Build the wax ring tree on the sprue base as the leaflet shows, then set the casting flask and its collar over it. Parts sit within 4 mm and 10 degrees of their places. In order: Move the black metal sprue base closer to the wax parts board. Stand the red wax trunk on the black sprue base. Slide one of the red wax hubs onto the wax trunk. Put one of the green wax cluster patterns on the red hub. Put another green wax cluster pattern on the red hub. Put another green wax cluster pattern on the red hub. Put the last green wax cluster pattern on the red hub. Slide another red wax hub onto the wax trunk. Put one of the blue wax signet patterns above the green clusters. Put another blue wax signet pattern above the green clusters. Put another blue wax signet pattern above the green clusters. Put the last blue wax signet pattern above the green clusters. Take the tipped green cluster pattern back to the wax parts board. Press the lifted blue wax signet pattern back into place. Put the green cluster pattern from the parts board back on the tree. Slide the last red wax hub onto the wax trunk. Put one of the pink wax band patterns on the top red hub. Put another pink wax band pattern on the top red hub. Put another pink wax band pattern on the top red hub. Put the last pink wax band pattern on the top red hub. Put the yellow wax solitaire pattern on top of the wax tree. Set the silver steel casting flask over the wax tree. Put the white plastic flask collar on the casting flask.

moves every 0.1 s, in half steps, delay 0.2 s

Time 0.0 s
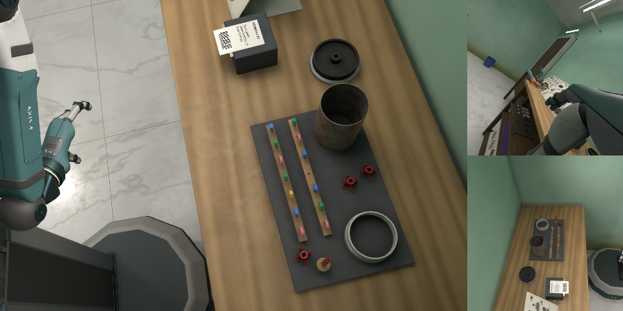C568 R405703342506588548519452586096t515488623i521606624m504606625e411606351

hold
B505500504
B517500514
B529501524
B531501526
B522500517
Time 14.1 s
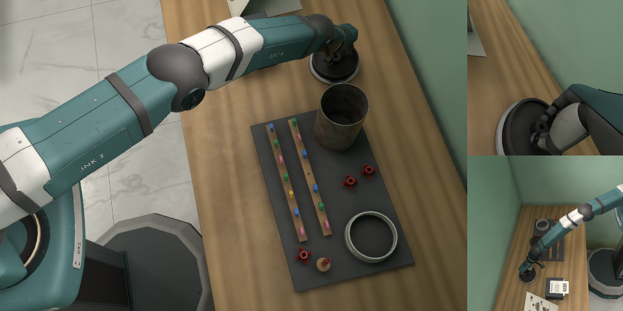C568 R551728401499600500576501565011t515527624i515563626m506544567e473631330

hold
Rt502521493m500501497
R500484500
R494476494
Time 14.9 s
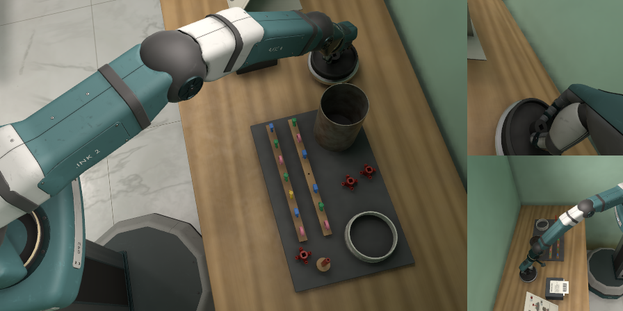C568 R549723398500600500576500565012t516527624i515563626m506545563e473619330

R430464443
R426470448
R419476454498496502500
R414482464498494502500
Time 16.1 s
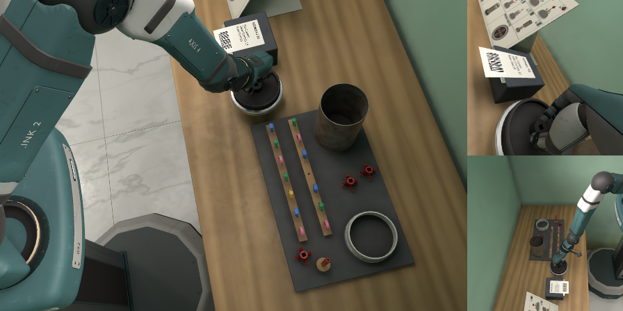C568 R495719375501600500567500574012t516527624i515563626m506545563e459583329

R427514481500490500500
R447512486
R467508492500496502500
R484502497
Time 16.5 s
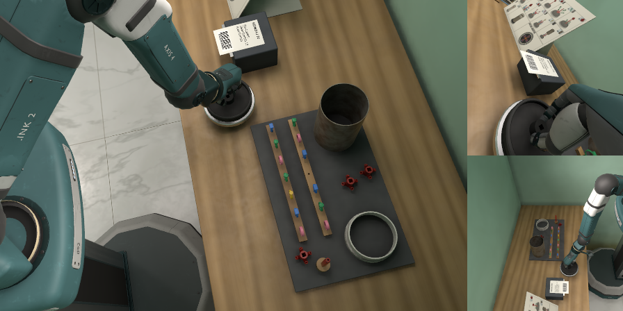C568 R482723371501600500563499578012t515527624i515562626m506545563e456584333

hold
hold
hold
R501500508500496498500
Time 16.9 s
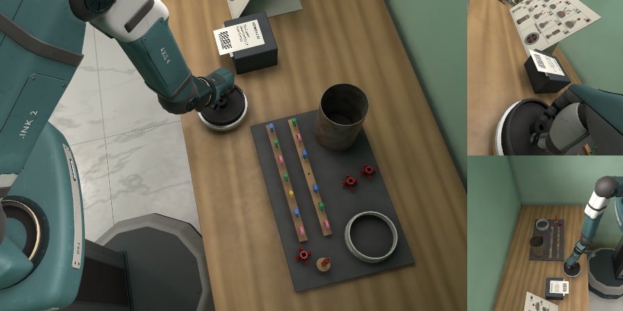C568 R480724371500600500562500578012t515527624i515563626m506545563e455585334

R505508514498494496500
R503508514496490494500
R499500508497486492500
R498494504495482490500
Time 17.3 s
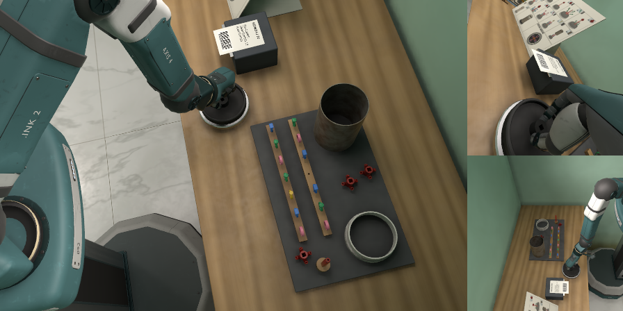C568 R481727374503600499558499581012t515527624i515563626m506545563e456588335

R496492502493478487500
R496492502493478485500
R494492500493478485500
R494490500493478485500
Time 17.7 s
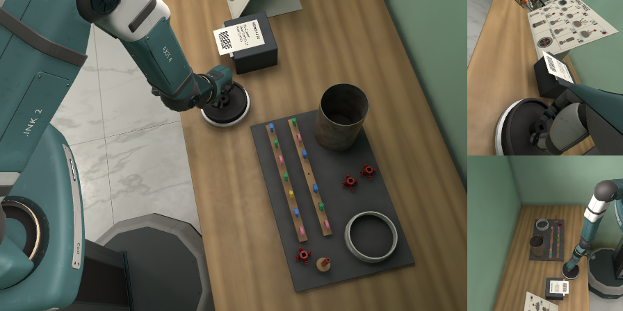C568 R481728374513599495546498589012t515527624i515563626m506545563e455589336

R494490500493478485500
R496492500495482488500
R496494498497486490500
R498494498498492494500
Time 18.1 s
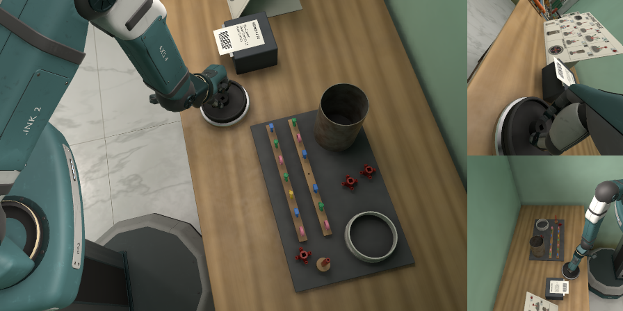C568 R481728374525597493530499595012t516527624i516563626m506545563e454589337

R498496498
R500498498
R500498498
hold
